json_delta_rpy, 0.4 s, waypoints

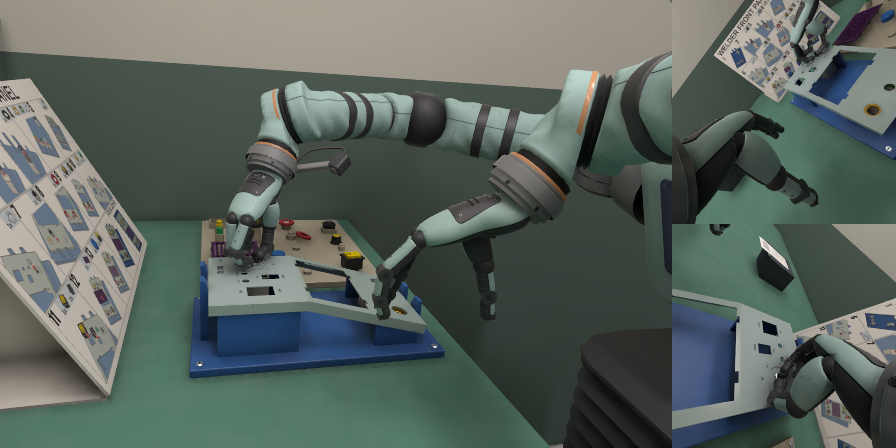R 673 -125 60, 0 1 -100, 58 82 1, 4, tips 15 26 90, 15 49 91, 5 37 61. L 504 57 97, 4 0 -100, -100 7 -4, 81, tips 13 10 103, 17 -88 105, 3 -88 105. Base. Camera 661 447 294, -15 -94 -29, -99 13 7

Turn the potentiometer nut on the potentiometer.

{"right": {"position": {"x": 0.0, "y": -0.2, "z": -0.2}, "grip": 0.00, "thumb": {"thumb_x": 0.9, "thumb_y": 7.1, "thumb_z": -1.8}, "index": {"index_x": 0.9, "index_y": -6.0, "index_z": -1.5}, "middle": {"middle_x": 0.0, "middle_y": 0.0, "middle_z": -4.6}}, "left": {"position": {"x": -0.2, "y": 0.0, "z": 0.2}, "thumb": {"thumb_x": -0.2, "thumb_y": 0.8, "thumb_z": -0.1}, "index": {"index_x": 0.1, "index_y": 0.0, "index_z": 0.1}, "middle": {"middle_x": 0.1, "middle_y": -0.1, "middle_z": -0.1}}}
